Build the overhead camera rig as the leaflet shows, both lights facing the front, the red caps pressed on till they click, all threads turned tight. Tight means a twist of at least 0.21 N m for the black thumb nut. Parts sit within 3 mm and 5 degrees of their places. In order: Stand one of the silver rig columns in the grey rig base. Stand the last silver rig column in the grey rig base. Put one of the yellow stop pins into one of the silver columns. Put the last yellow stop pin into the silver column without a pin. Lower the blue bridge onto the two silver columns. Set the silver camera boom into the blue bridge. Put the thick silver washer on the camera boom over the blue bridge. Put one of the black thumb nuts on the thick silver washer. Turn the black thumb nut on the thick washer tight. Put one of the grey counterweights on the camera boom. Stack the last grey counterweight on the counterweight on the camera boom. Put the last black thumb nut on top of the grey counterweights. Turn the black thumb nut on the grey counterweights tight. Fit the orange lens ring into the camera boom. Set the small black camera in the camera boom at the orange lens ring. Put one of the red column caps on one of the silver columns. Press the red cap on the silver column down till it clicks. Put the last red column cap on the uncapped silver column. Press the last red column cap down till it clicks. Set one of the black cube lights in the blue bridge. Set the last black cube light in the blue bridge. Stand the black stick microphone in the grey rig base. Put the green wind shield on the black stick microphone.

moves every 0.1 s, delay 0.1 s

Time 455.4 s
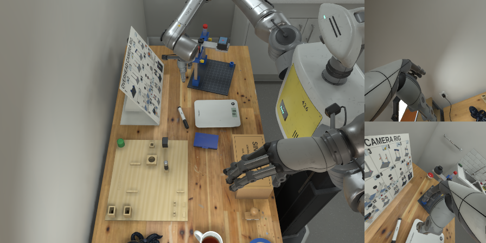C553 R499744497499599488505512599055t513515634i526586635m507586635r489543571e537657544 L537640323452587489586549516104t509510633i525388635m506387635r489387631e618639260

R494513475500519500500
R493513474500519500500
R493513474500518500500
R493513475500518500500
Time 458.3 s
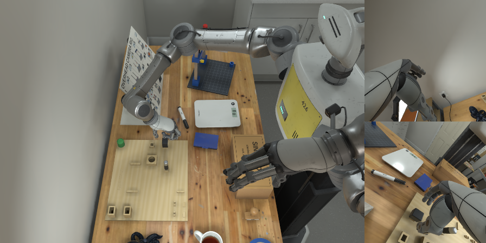C553 R480781442490599500599510500055t513515634i526586635m507586635r489543571e503698502 L537640323452587489586549516104t509510633i525388635m506387635r489387631e618640259

hold
R501506501t501503500i500497500m500497500
R501513500t501505500i500495500m500495500
R501516500m500495500
R502515500t501504500i500495500m500495500
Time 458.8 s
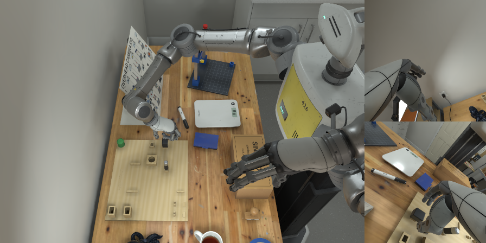C553 R480783442490599500599510500050t513517634i526584635m507584635r489543571e503700502 L537640323452587489586549516104t509510633i525388635m506387635r489387631e618640259

R502513501t501503500i500495500m500495500
R502511501t500503500m500495500
R501509501t500503500i500496500m500495500
R501507501t500503500i500496500m500495500
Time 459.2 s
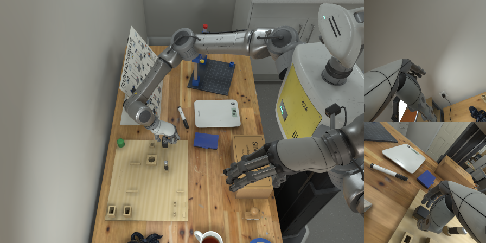C553 R480790442490599500599510500040t514522634i526578635m507577635r489543571e504704500 L537640323452587489586549516104t509510633i525388635m506387635r489387631e618639259

R501504500t501503500i500496500m500495500
Rt500503500i500496500m500495500
Rt501503500i500496500m500495500
Rt500503500i500496500m500495500
